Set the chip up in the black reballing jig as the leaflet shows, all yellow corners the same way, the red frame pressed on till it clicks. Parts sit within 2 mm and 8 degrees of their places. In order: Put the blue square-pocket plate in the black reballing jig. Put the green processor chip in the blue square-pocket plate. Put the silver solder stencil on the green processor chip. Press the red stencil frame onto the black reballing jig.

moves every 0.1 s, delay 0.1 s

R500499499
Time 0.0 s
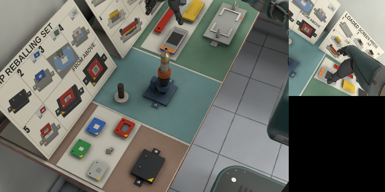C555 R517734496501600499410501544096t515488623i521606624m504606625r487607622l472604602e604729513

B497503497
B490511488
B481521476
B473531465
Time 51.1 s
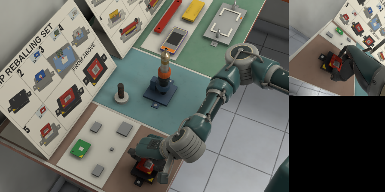C555 R502775381499600501412499547027t516519607i516576608m506545563r489543556l478542551e572726438

hold
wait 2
R500506499
R500502499
R500499499
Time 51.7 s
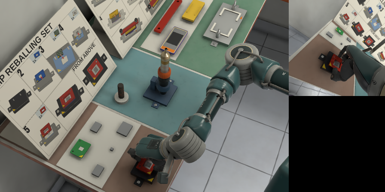C555 R502775381500600501412500547027t516519607i516576608m506545563r489543556l478542551e572726438

R500496499
hold
R500497499500500501500
hold
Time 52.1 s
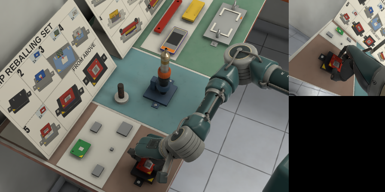C555 R502775381501600500412501547026t516519608i516576609m506545563r489543556l478542551e572726438

R500497499
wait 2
Rt501513496i502487495
Rt500500499i500499500
Rt500499500i500501500
Rt500498500i500502500
Rt499496500i499505500m500499502r500499501l500499501
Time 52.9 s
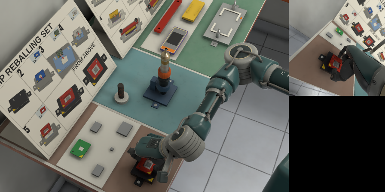C555 R502774381500600500412500547027t517518608i516575609m506545563r489543556l478542551e572726438

Rt499493503i499506504m500499505r501497503
Rt499495503i499504503m500500506r500498506l500499504
Rm500500506r500499504l501498505
R501496499m500500506r500500503l501499506
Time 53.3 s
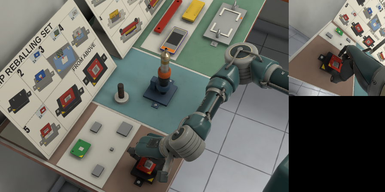C555 R502774381500600500412500547036t516512610i515582612m506544567r490540559l478540552e572726438

R501488498m500499505r500500502l501500503e497491501
R501476498r500500502l501501503e496486502
R503466497r500500502l500500502e495482502
R506460496m500500501r500500502e495480502
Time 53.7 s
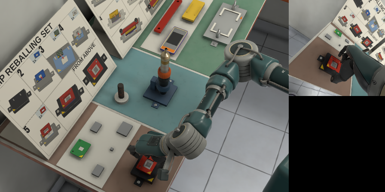C555 R503769381500600500412500547036t515512611i515582612m506544573r490540563l479540558e571723439

R508457495r500500502l500499501e494479500
R508461495r500500502e495481500
R507470495e496479501
R506481496e497482500
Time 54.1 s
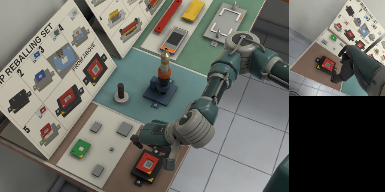C555 R505751379500600500412500547036t515512611i515582612m506544574r490540565l478539560e569714439

Re500490502
hold
hold
hold
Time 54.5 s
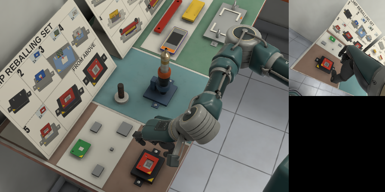C555 R507747378500600500412500547036t515512611i515582612m506544574r490540566l478539560e568709440

R500499499
hold
hold
hold
hold
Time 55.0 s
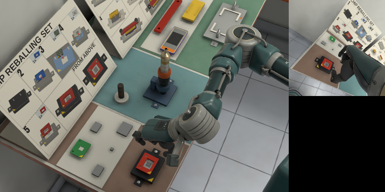C555 R507747378500600500412500547036t515512611i515582612m506544574r490540566l478539560e568709440

hold
hold
hold
hold
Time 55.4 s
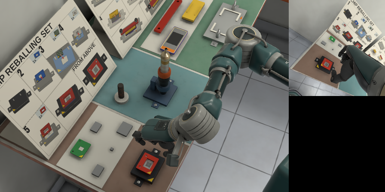C555 R507747378500600500412500547036t515512611i515582612m506544574r490540566l478539560e568709440

hold
hold
hold
hold
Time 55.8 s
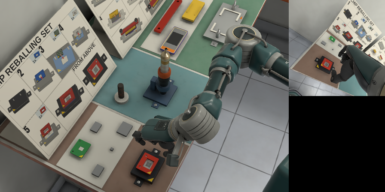C555 R507747378500600500412500547036t515512611i515582612m506544574r490540566l478539560e568709440

done
